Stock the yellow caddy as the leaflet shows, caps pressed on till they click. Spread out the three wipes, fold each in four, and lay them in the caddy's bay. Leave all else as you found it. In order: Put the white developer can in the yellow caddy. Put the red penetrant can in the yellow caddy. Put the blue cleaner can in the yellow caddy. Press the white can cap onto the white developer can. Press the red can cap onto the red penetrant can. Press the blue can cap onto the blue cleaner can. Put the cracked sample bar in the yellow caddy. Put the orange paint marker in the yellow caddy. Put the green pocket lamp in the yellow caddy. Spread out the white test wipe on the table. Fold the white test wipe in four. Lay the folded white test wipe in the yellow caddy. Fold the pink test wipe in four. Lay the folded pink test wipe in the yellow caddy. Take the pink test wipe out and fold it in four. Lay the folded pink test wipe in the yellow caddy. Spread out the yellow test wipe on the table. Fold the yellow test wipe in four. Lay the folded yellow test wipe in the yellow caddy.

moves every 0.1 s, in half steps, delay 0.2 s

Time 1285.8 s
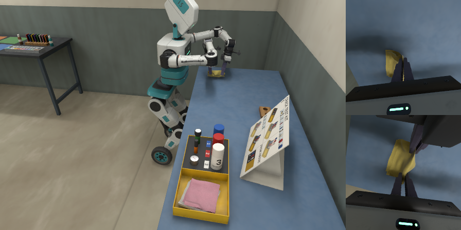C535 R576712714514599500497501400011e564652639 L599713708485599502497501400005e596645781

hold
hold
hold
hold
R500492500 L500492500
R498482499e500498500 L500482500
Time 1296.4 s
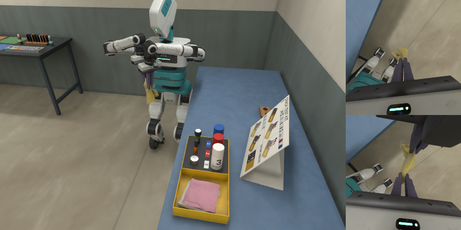C535 R453672591507599488417500444011e391634640 L462672569491599513417500444004e525628604

B545500500
B550500500
B555500500
B559500500
B562500500
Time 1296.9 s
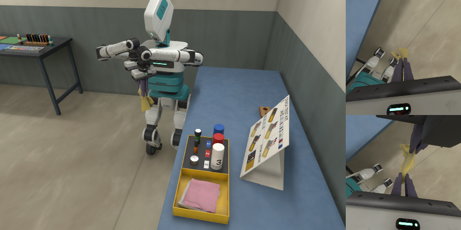C535 R446672566507599488417500444011e385634615 L455672544491599513417500444004e518628579

B565500500
B568500500
B570500500
B571500500
B571500500
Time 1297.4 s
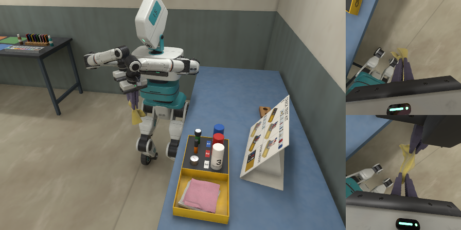C535 R437672531507599489417500444011e375634579 L445672509491599513417500444004e509628543

B571500500
B571500500
B571500500
B569500500
B566500500
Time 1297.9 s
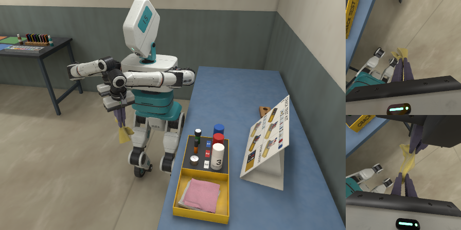C535 R427672493507599489417500444011e365634541 L435672471491599513417500444004e499628505

B563500500
B560500500
B557500500
B552500500
B547500500
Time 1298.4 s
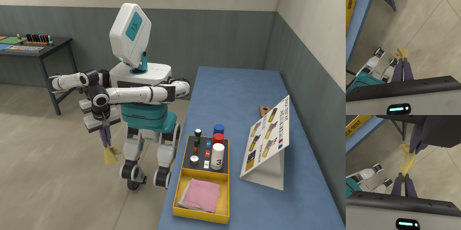C535 R418673459507599489417500444011e356634508 L426672437491599513417500444004e490628472

B542500500
B537500500
B531500500
B525500500
B519500500
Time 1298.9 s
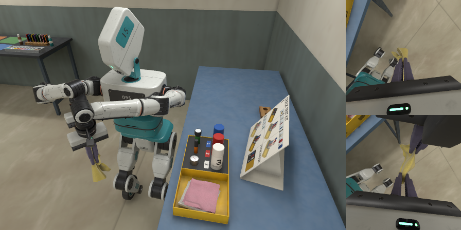C535 R412673438508599489417500444011e350634486 L420673416491599513417500444004e484628450

B512500500
B506500501
B502500504
B503500513
B507500524
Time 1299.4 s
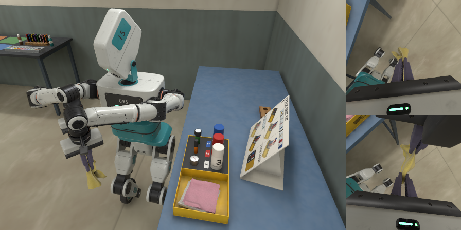C535 R411672432508599489417500444011e349634480 L420672410491599513418500443004e483628444

B511500536
R504502498 B513501546
L503500499 B516501555
B518501563
B519501569
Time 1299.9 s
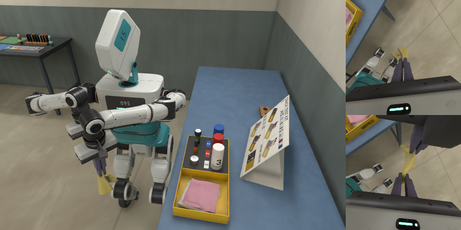C535 R427672422509599490426500432011e358634460 L438672402489599511427500432004e496628445

B520501573
R502498501 L502500501 B521501576
B521502577
B521502575
B520501572
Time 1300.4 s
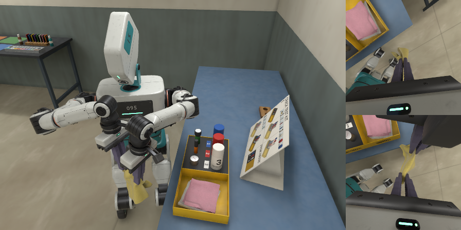C535 R459672410512599493448500414011e383634428 L476672393486599508449500414004e520628452

B518501567
B516501561
B515501553
B512501544
R498500499 L498500499 B509500533
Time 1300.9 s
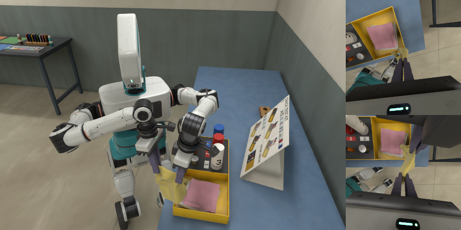C535 R490672407513599496471500404011e412634406 L511672396485599504471500404004e538628463

R497500501 L497498501 B506500522
R496500500 B503500511
L497500498
L498500499
hold
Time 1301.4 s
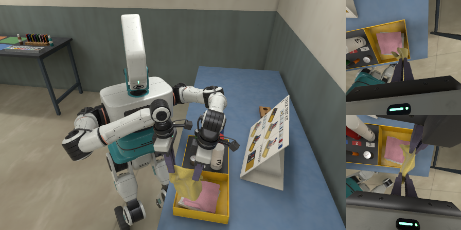C535 R499673408513599497478500402011e421634401 L520672398484599503478500402004e542628466

hold
L500500500
hold
hold
hold
